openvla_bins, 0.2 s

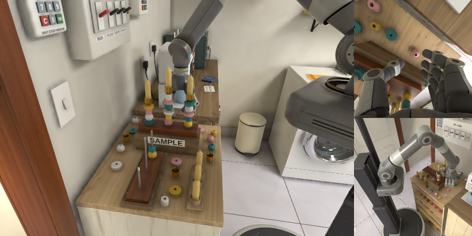R 13 -28 984, -2 88 48, 93 -17 34, 42, tips 0 -34 176, 30 31 178, 0 32 179, -30 31 178. Base. Camera 564, 2 -87 -48

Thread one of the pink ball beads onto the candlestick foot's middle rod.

133 150 140 128 142 134 71 128 128 128 128 128 128 128 128 128 128 128 128 128 128 128
